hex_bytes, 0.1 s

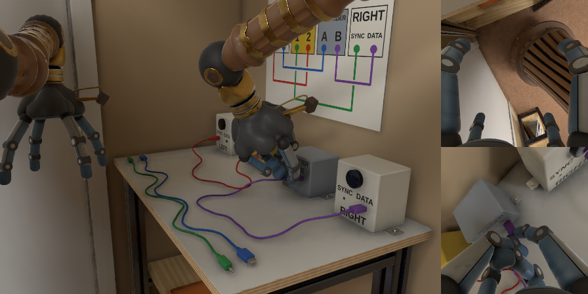R 140 274 773, 49 83 28, -72 56 -40, 0, tips 0 19 150, 11 1 178, 0 -24 109, -10 1 178. L -354 266 805, 6 99 -15, 77 -14 -62, 195, tips 0 110 179, 110 0 179, 0 -110 179, -110 0 179. Base. Camera 1127, 0 26 96, 100 0 0

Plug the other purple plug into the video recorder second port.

800800800800800800FFF800800800800800800800800800800800800800800800800800800000800800800800800800800800800800800800800800800
